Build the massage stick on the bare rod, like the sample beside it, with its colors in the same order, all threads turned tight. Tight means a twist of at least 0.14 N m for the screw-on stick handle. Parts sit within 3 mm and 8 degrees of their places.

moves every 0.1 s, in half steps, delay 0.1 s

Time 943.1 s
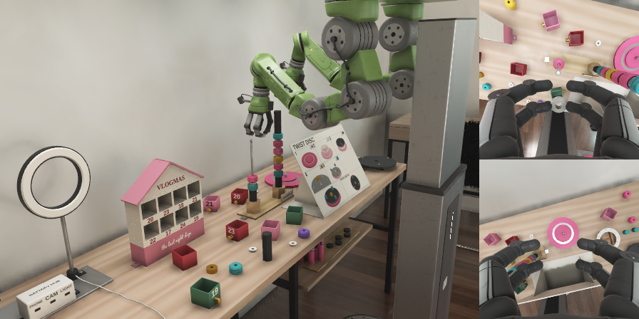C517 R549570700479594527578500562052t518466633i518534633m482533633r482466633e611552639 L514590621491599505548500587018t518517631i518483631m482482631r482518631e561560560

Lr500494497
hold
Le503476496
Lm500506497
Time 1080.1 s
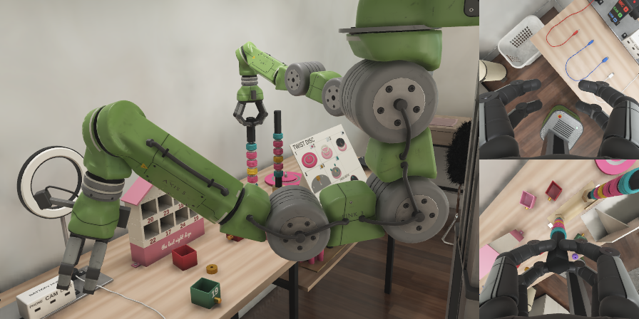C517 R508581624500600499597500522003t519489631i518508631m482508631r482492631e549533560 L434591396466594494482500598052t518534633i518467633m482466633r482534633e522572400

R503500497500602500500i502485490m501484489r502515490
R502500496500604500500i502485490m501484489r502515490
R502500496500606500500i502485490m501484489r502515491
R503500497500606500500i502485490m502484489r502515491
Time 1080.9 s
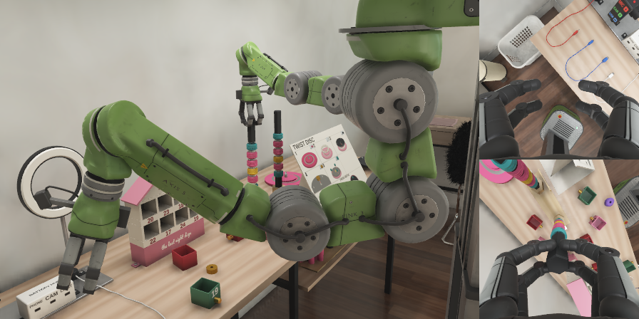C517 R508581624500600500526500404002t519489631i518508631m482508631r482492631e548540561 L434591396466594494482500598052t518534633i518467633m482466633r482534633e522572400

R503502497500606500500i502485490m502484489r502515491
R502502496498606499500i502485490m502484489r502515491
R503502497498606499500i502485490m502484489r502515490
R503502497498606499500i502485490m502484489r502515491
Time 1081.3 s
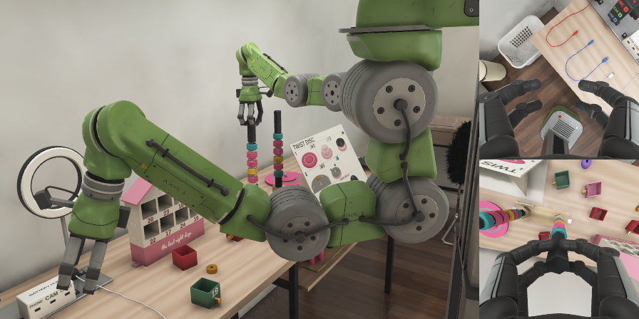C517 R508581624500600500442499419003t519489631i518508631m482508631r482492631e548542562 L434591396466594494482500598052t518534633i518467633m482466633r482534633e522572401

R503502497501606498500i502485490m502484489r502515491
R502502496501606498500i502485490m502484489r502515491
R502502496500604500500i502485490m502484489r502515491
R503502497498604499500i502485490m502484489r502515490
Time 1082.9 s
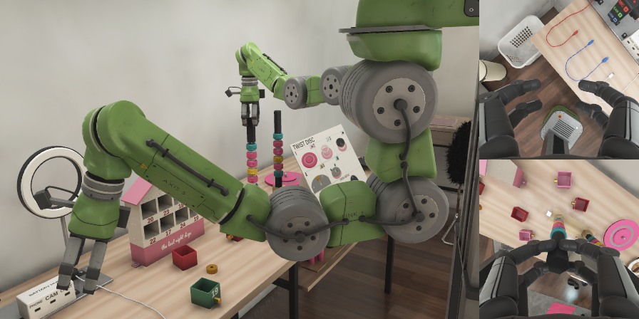C517 R508582624500600500515500599003t519489631i518508631m482508631r482492631e548543562 L434591396466594494482500598052t518534633i518467633m482466633r482534633e522572401

R502498496500500500500i502485490m502484489r502515491
Ri502485490m502484489r502515491
Ri502485490m502484489r502515491
Ri502485490m502484489r502515491
Ri502486490m502485489r502514491
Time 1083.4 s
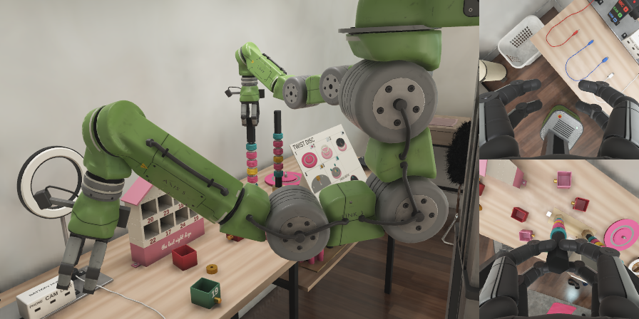C517 R508582624500600500515500599003t519489631i518508631m482508631r482491631e547543562 L434591396466594494482500598052t518534633i518467633m482466633r482534633e522572400

R504500495500498500500t500504497i501493496m501492495r501507496
R504500495500494500500t500499500i500499500m500499500r500501500
R502502495500492500500i500501500m500501500r500499500
R501502494500492500500t500498500i500502500m500502500r500498500
R499502493500482500500t500497500i500503500m500503500r500498500
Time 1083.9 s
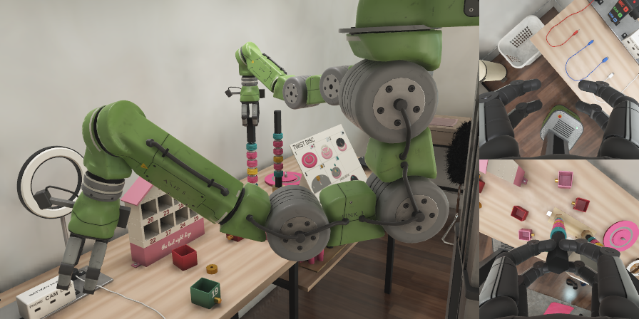C517 R508582624500600500512500599003t519489631i518508631m482508631r482491631e547543562 L434591396466594494482500598052t518534633i518467633m482466633r482534633e522572400

R501500494500466500500t500496500i500504500m500505500r500496500
R502498496500442500500t500492500i500512500m500511500r500489500
R502496496499416502500t500494500i500512500
R502496495501398503500i500507500r500494500
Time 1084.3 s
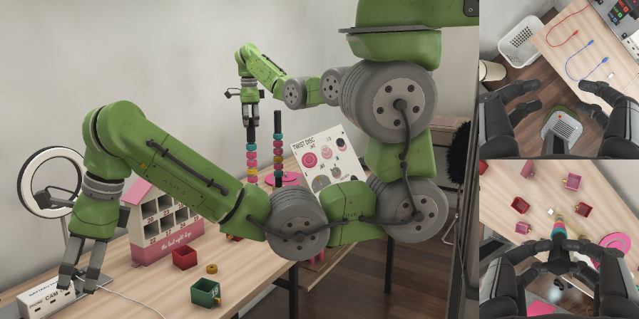C517 R507582624500600500486500599014t519484631i518513631m482513631r482486631e547544562 L434591396466594494482500598052t518534633i518467633m482466633r482534633e522572401

R504498495502394501500
R504498495500394500500i500499500
R502496495500394500500
R502498495500394500500
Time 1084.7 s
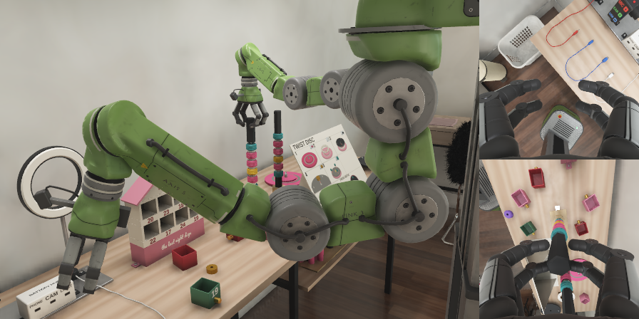C517 R508582624500600499416500554025t519480631i518520631m482520631r482480631e548543562 L434591396466594494482500598052t518534633i518467633m482466633r482534633e522572400

R502498496502394501500
R502496496502394501500
R504498495500394500500
R504498495500394500500
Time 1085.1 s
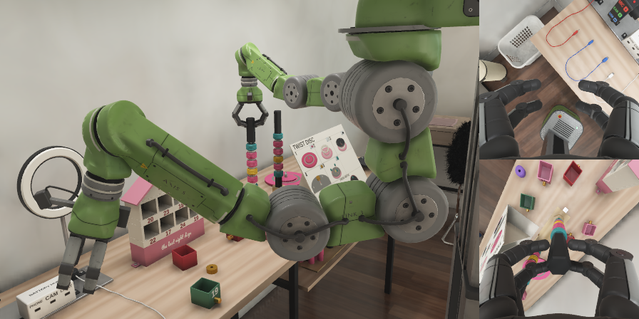C517 R507582624500600500401500489024t519480631i518520631m482520631r482480631e548543562 L434591396466594494482500598052t518534633i518467633m482466633r482534633e522572400

R502498496500394500500
R502498496500396500500
R502496496502394501500e499496497
R502496495502394501500
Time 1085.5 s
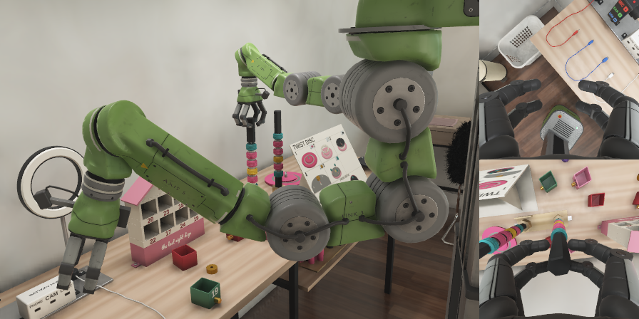C517 R507582624500600499438500422024t519480631i518520631m482520631r482480631e548540561 L434591396466594494482500598052t518534633i518467633m482466633r482534633e522572400

R502496495500394500500
R504498495500396500500
R503498497501394503500
R502498496502394501500
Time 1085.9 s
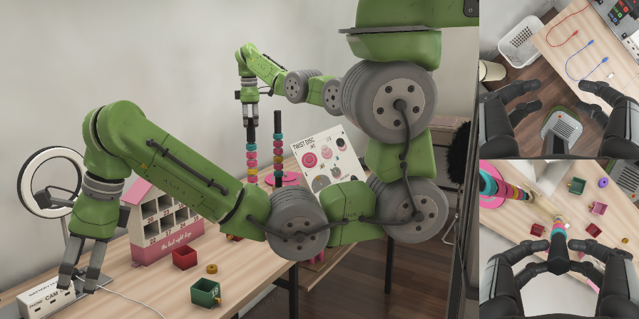C517 R508582623500600500511500401024t519480631i518520631m482520631r482480631e548539561 L434591396466594494482500598052t518534633i518467633m482466633r482534633e522572400

R502498496500394500500
R502498496500394500500
R502498496502396501500
R502498496502396501500
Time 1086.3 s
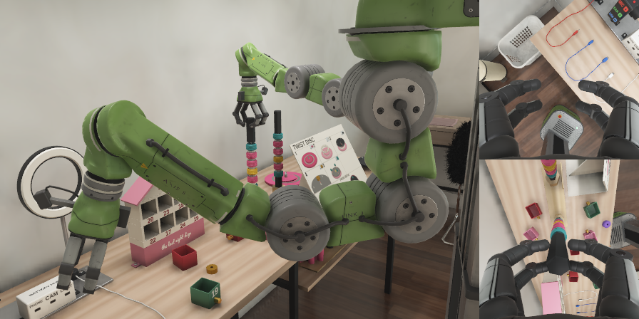C517 R508582624500600499578500438024t519480631i518520631m482520631r482480631e549535560 L434591396466594494482500598052t518534633i518467633m482466633r482534633e522572401

R503496497500394500500e500486500
R503496497500394500500
R502498495500394500500e499498497
R502498496501422503500e497510501 Le496500500
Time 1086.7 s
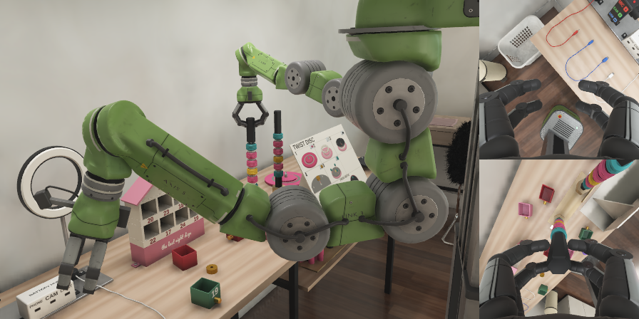C517 R508582624500600500598500520024t519480631i518520631m482520631r482480631e549532559 L434591396466594494482500598052t518534633i518467633m482466633r482534633e522572400

R502498496499464502500
R502498496500492500500
hold
hold
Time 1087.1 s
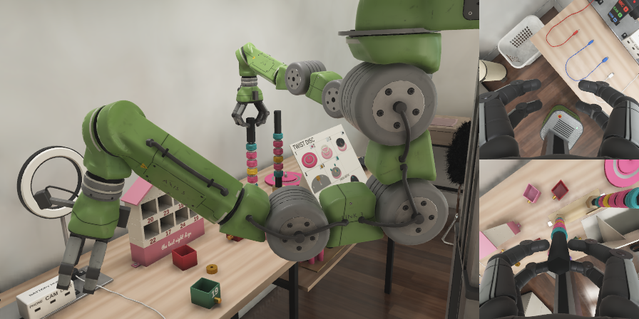C517 R507582624500600500590500545024t519480631i518520631m482520631r482480631e549533559 L434591396466594494482500598052t518534633i518467633m482466633r482534633e522572400

hold
hold
R504498495
hold
hold
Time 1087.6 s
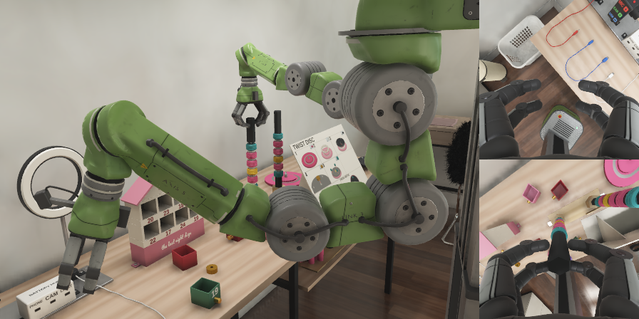C517 R508582623500600500590500544024t519480631i518520631m482520631r482480631e549533559 L434591396466594494482500598052t518534633i518467633m482466633r482534633e522572400

Rt500501500i500499500m500499500r500501500
Rt500506500i500495500m500495500r500505500
Ri500495500
Ri500495500m500495500r500505500
Rt500503500i500495500m500495500r500505500
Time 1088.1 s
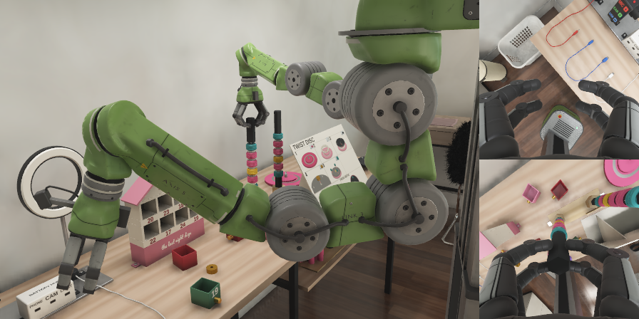C517 R508582623500600500590500544015t519485631i518516631m482516631r482484631e549533559 L434591396466594494482500598052t518534633i518467633m482466633r482534633e522572400

Ri500495500m500495500r500505500
Rt500503500i500495500m500495500r500505500
Rt500504500i500494500m500495500r500505500
Rt500504500i500494500m500495500r500506500
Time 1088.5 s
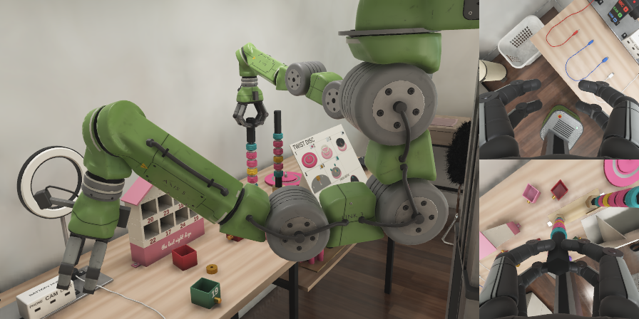C517 R508582623500600500590500544007t519488631i518511631m482510631r482489631e549533559 L434591396466594494482500598052t518534633i518467633m482466633r482534633e522572400

Rt500505499i500494499m500494499r500506499
Rt500502498i500496497m500496497r500504497
Rt500505496i500490493m500491494r500510493
Rt500508493i500485489m500486490r500515489
R502498496500514500500
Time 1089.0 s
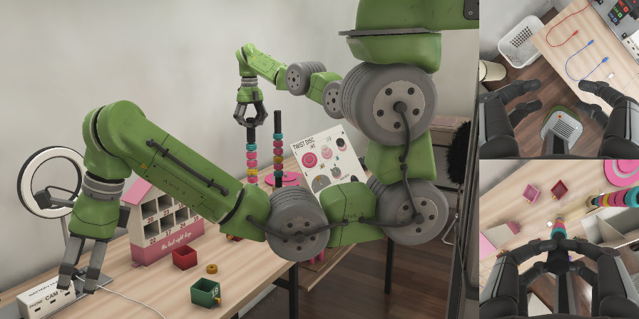C517 R508582623500600500590500544002t519490631i518509631m482508631r482491631e549533559 L434591396466594494482500598052t518534633i518467633m482466633r482534633e522572400

R502496496500540500500t500509494i500484489m500485490r500517489
R502496496500568500500i500484490r500516490
R502496496500590500500
R502496496500602500500
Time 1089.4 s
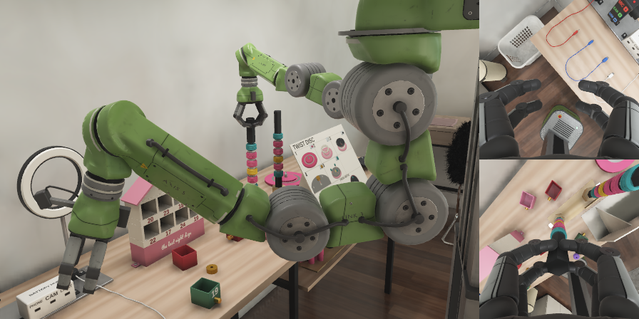C517 R508582623500600499598500518001t519491630i518508631m482508631r482491631e549534560 L434591396466594494482500598052t518534633i518467633m482466633r482534633e522572400

R502496496500604500500
R502496495500606500500
R502496495500606500500
R502498495501606498500
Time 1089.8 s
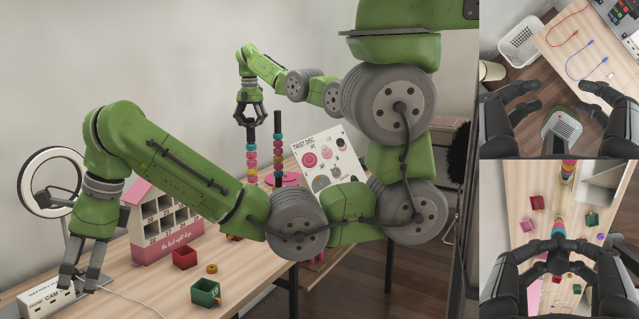C517 R508582623500600500584500445001t519491631i518508631m482508631r482491631e549539560 L434591396466594494482500598052t518534633i518467633m482466633r482534633e522572400

R502498496501604498500
R502498496500604500500
R502498496500606500500
R503498497498606499500
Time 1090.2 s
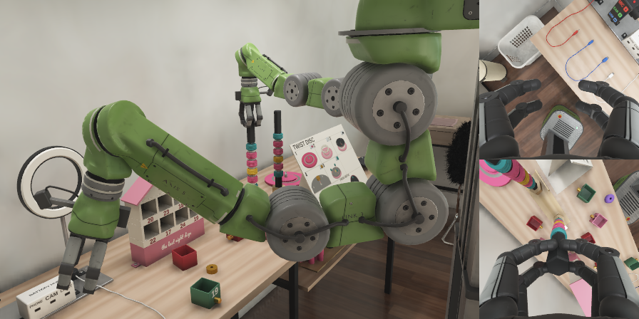C517 R507582623500600500521500402001t519491631i518508631m482508631r482491631e548542561 L434591396466594494482500598052t518534633i518467633m482466633r482534633e522572400

R504498495498604499500
R504498495500604500500
R504498495500606500500
R504498495500606500500
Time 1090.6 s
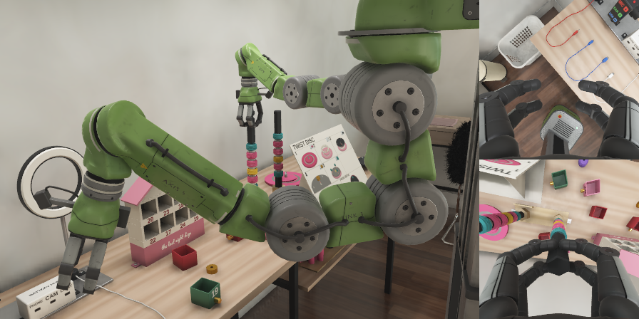C517 R507582623500600500439500421001t519491631i518508631m482508631r482491631e548544562 L434591396466594494482500598052t518534633i518467633m482466633r482534633e522572400

R504498495498606499500
R502498495498604499500
R502498495500606500500
R502498495500606500500
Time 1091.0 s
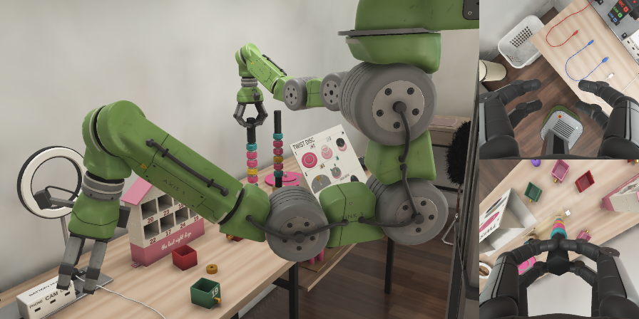C517 R508582624500600500403500478001t519491631i518508632m482508631r482491631e548544562 L434591396466594494482500598052t518534633i518467633m482466633r482534633e522572400

R504498495498606499500
R504498495498606499500
R502498495500604500500
R502498495500604500500
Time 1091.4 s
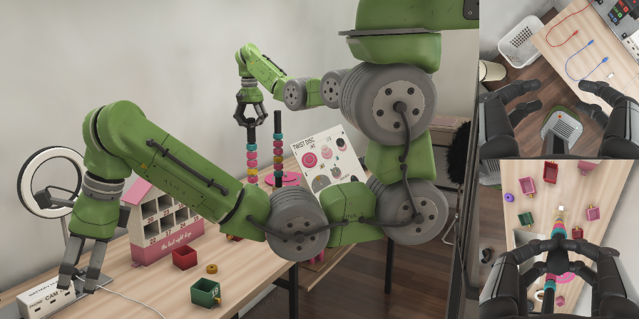C517 R508582624500600500415500553001t519491631i518508631m482508631r482491631e547545562 L434591396466594494482500598052t518534633i518467633m482466633r482534633e522572400

R502498495500606500500
R502498495500606500500t499508495i500484488r500517489
R502498495500604500500
R502498496500578500500
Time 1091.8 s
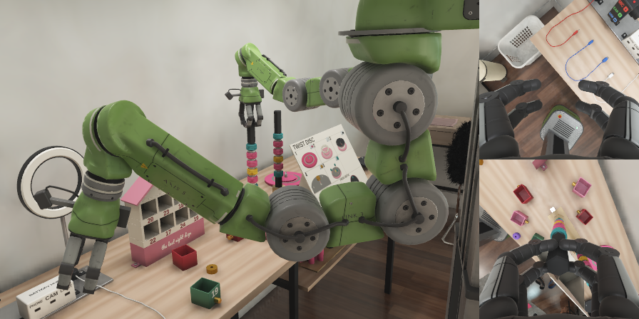C517 R508582623500600500486500599001t519491631i518508631m482508631r482491631e547545562 L434591396466594494482500598052t518534633i518467633m482466633r482534633e522572400

R502498496500538500500
hold
hold
Ri501485489m501485491r501516490
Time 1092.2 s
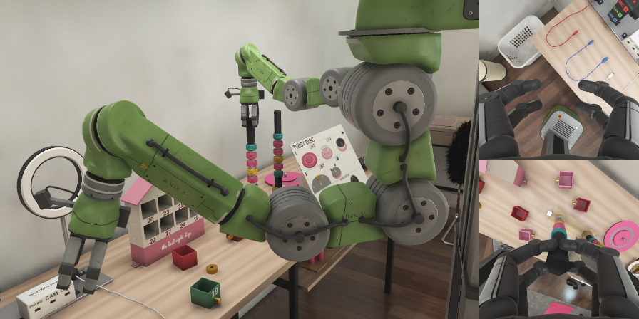C517 R507582623500600500512500599001t519491631i518508631m482508631r482491631e547545562 L434591396466594494482500598052t518534633i518467633m482466633r482534633e522572400

R504498495500496500500t500504498i500492495m500493496r500508495
R504498495500494500500t500499500i500499500m500499500r500501500
R504498495500494500500i500501500m500501500r500499500
R502498496500490500500t500498500i500502500m500502500r500498500
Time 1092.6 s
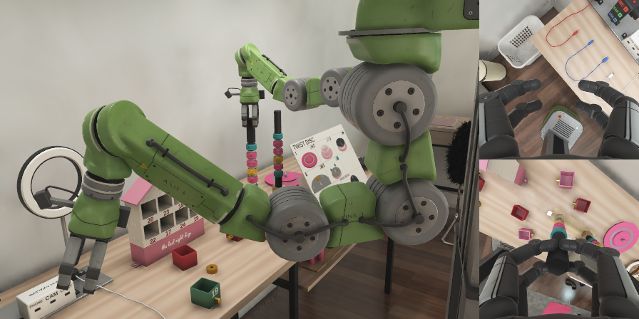C517 R508582623500600500510500599001t519491631i518508632m482508631r482491631e547545562 L434591396466594494482500598052t518534633i518467633m482466633r482534633e522572400

R502498496500476500500t500497500i500503500m500503500r500497500
R502498496500458500500t500496500i500504500m500504500r500496500
R502498495499428502500t500491500i500511499m500510500r500491499
R502496495501400503500m500509500
